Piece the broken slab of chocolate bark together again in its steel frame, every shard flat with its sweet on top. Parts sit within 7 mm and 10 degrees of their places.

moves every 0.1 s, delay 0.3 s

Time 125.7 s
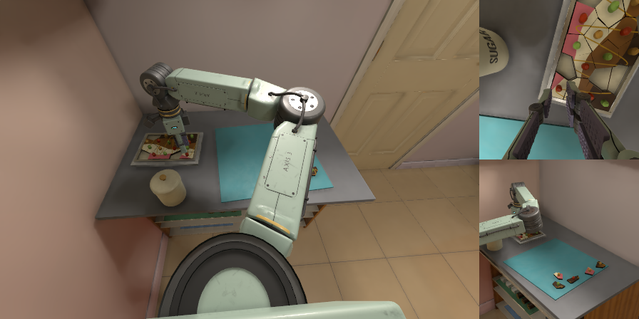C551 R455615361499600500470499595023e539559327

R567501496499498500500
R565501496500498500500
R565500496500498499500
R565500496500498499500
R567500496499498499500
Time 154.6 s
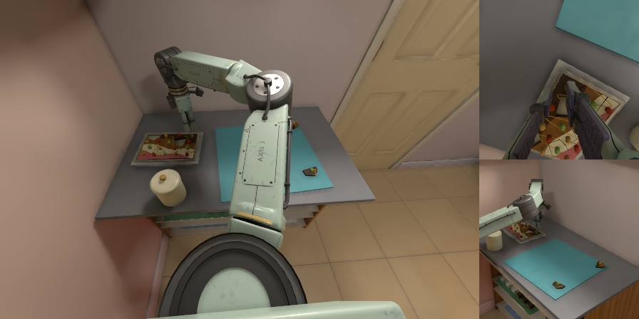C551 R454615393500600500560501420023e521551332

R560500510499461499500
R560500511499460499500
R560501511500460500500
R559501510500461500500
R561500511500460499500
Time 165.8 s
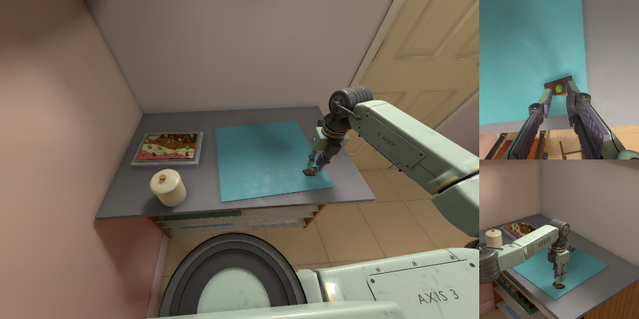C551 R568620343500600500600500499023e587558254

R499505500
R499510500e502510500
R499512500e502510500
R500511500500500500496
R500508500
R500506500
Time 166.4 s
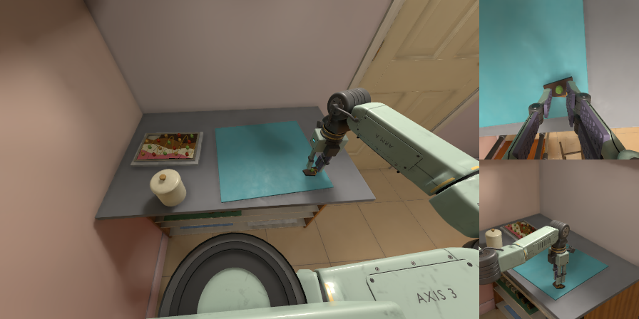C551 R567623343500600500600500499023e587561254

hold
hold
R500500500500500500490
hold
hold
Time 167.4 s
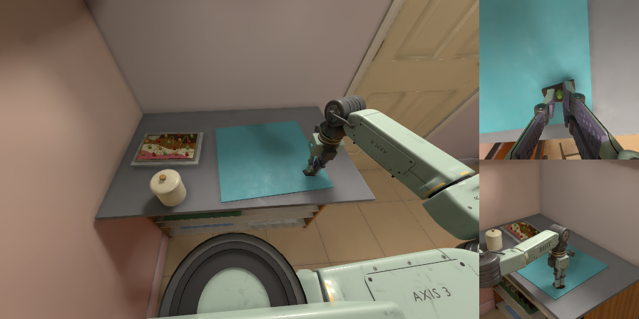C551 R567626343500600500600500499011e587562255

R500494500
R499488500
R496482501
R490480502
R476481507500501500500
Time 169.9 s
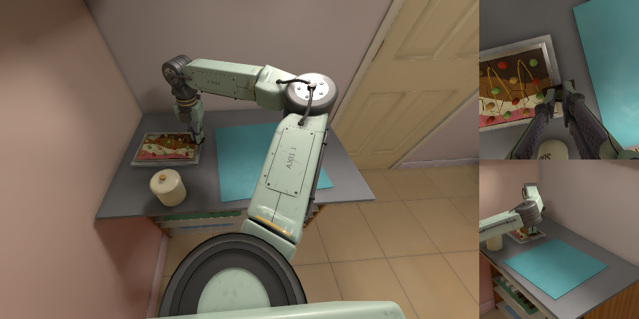C551 R451615376500600499598500478011e525551330

R440503518501503500500
R447504516501503500500
R455505514
R472505510501501501500
R485504506
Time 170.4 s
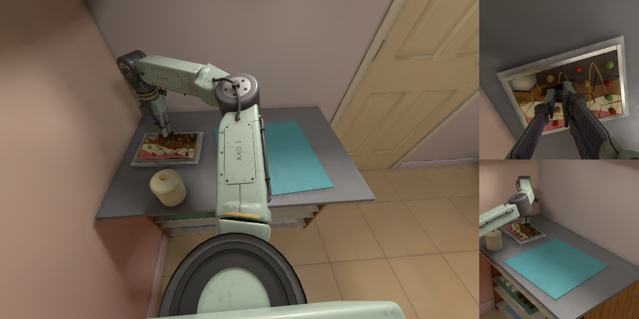C551 R418615385500600499596499472011e489556336

hold
R499501501501500500500
R501500501
hold
hold
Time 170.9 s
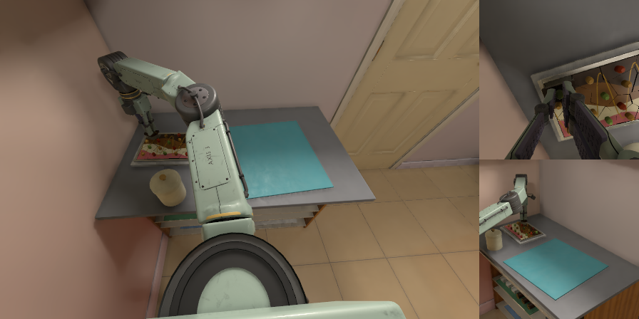C551 R406617389500600499596500471011e479559334

hold
hold
R500503501
R500507501
R500510500
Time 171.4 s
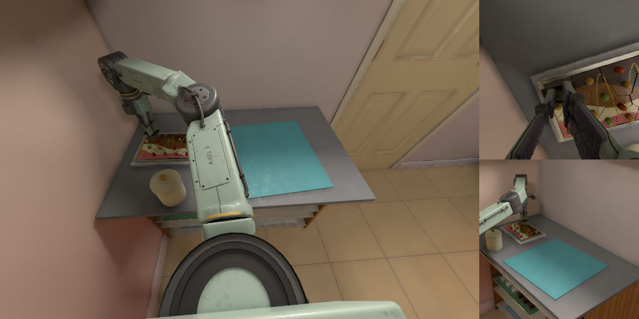C551 R407617389500600500596500471010e479558334

R500510500
R500509500
R500508500
R500505500
R500503500
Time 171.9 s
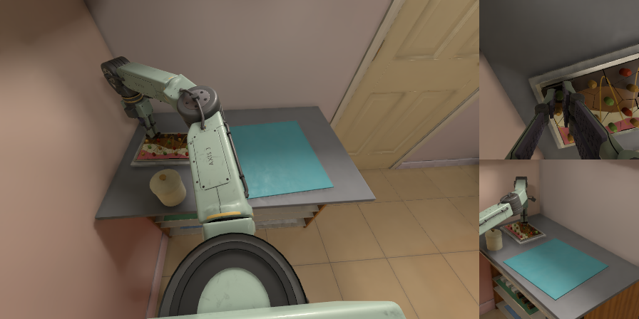C551 R407622389500600500596500471010e479561335

hold
hold
hold
R500500500500500500508
hold
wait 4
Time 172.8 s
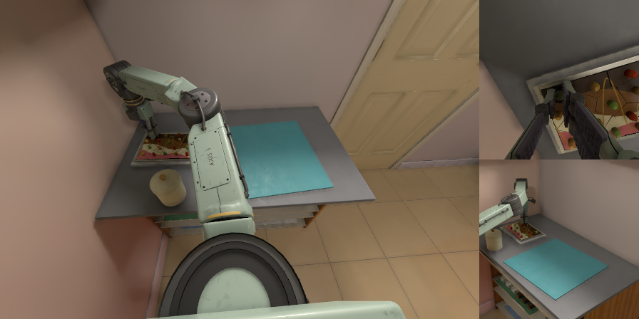C551 R407624389500600500596500471010e479561335

hold
hold
R500500500500500500504
hold
hold
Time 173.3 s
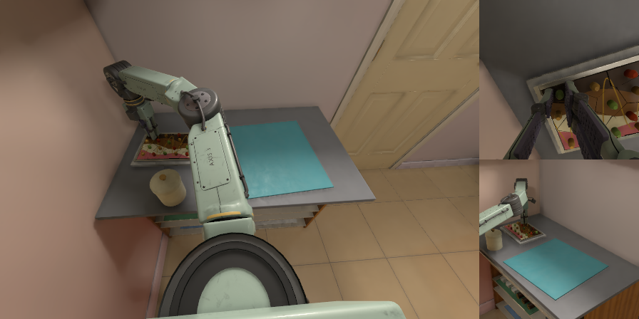C551 R407624389500600500596500471019e479561335

hold
R500496500
R500490500
R500481499
R500472499
R502465499500500500540
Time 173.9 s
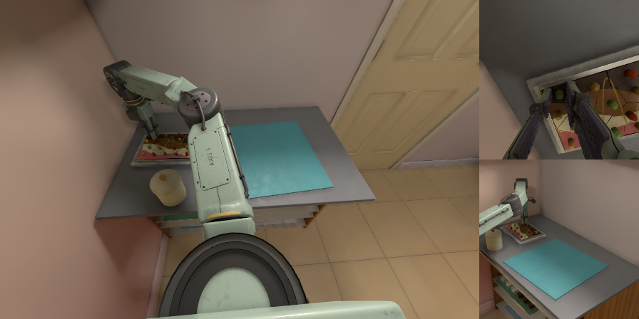C551 R407622389500600500596500471023e479561335

R503462497500500500540
R505463496500500500540
R506467495500500500540
R506475495500500500540
R507485495500500500540
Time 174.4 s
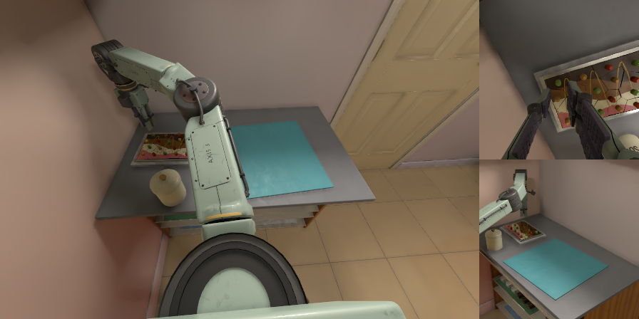C551 R408605388500600500596500471034e479552333

R507494495500500500540
R506498495500500500540
R506500494499500500540
R506501494499500500538
R506500495
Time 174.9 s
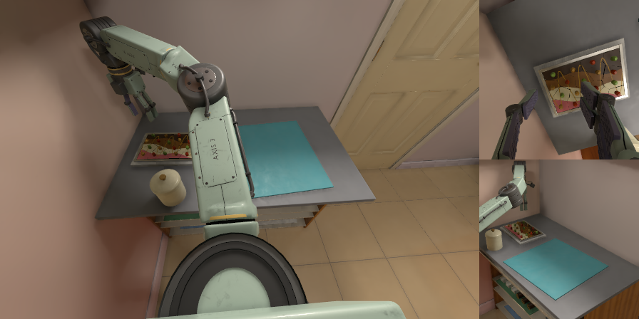C551 R411596385500600501596500471077e485547332

R505500496
R504500497
hold
R501500499
hold
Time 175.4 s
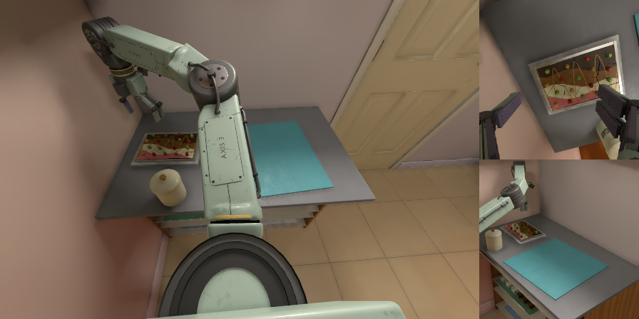C551 R414596382500600500596500471120e489546333

hold
hold
hold
hold
hold
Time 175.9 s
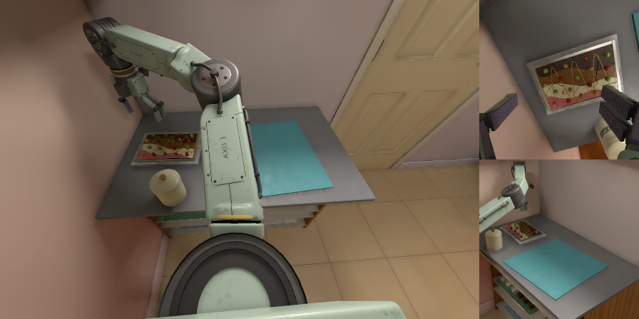C551 R415596382500600500596500471120e490546333

hold
hold
hold
hold
hold
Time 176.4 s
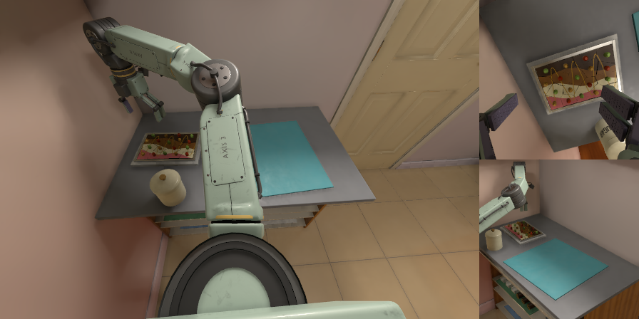C551 R415596382500600500596500471120e490546333

done
